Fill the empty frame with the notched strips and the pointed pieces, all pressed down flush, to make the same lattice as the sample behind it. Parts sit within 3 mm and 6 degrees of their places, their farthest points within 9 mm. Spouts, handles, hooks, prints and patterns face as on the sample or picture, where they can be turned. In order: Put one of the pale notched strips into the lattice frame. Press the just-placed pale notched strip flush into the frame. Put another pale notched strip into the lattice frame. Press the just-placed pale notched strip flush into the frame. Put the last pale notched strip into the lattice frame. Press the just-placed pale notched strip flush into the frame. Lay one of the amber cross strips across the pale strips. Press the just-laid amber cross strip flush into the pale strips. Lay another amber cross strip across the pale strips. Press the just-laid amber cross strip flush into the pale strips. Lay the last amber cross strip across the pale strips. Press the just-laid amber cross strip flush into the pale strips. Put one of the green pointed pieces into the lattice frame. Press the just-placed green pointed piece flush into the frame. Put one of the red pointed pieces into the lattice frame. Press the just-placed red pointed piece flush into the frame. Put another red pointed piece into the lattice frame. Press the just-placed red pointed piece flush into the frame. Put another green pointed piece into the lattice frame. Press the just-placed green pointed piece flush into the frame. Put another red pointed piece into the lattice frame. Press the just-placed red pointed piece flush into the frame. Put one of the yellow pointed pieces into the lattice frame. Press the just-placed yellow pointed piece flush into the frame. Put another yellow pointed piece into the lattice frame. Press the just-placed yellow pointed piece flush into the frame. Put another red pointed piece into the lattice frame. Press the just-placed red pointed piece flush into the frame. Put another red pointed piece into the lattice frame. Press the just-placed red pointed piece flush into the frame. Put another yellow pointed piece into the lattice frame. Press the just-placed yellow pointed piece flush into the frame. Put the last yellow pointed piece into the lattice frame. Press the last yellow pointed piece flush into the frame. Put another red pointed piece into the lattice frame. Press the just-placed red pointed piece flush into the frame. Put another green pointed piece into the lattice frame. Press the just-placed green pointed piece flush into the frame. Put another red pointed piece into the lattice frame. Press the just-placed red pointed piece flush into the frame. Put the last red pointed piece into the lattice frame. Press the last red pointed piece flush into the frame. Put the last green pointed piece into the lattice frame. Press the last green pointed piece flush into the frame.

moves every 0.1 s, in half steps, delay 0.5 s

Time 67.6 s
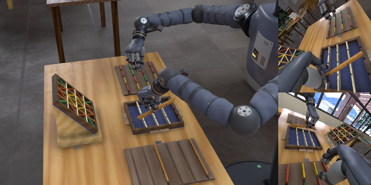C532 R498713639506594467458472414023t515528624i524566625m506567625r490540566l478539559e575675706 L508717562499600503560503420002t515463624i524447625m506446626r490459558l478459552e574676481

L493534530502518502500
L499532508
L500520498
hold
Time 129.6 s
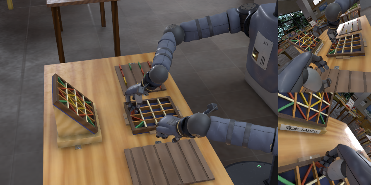C532 R491728577498600503417497555004t515537625i524556625m507556626r490542556l478542551e537673638 L522713510494594533571527435024t515473624i524434625m506434626r490460566l479461560e615677451

R500480504494510495500i500501500r500499507l501498506
R500486504496508498500l500500503
Rl500500503
Rr500500502l500500502
Rr500500502
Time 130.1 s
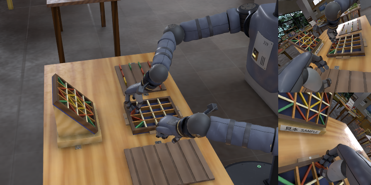C532 R491726577498600503418497556012t515533625i524560625m507560626r490542558l478541553e536673638 L522713510494594533571527435024t515473624i524434625m506434626r490460566l479461560e615677451

Rt500505500i500496500m500496500r500500503l501499502
Rt500506500i500495500m500495500
R500502502500498498500t500506500i500495500m500495500
R500504502t500506500i500494500m500495500
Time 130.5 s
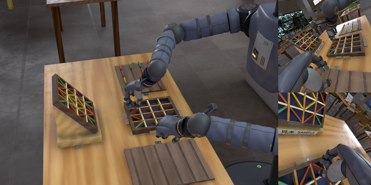C532 R491724577500600500420500560013t515533625i524561625m507561625r490541564l478540557e536672638 L522713510494594533571527435024t515473624i524434625m506434626r490460566l479461560e615677451

R500506500t500505500i500495500m500495500
R500512500t500502500i500497500m500499500
R500516500t500509497i499496498m499497498r500500499
R500518502t501519492i498492496m499492496r500500497l500500498
R500520502t503526488i497488495m499488494
